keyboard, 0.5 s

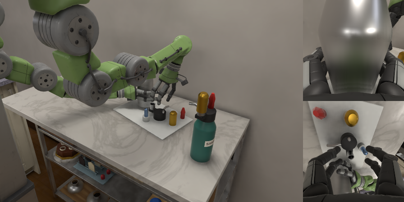R 55 525 962, -30 95 -7, -56 -23 -79, 62, tips 18 -39 147, 18 39 147, -18 39 147, -18 -39 147. L 21 547 1092, 98 -1 19, 19 0 -98, 110, tips 18 63 147, 18 -63 147, -18 -63 147, -18 63 147. Base. Camera 1556, 1 49 87, 100 -2 0

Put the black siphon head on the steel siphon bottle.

R> a1 f31 s1 L> a1 x12 thumb 0 -6 0 index 0 7 0 middle 0 7 0 ring 0 -7 0
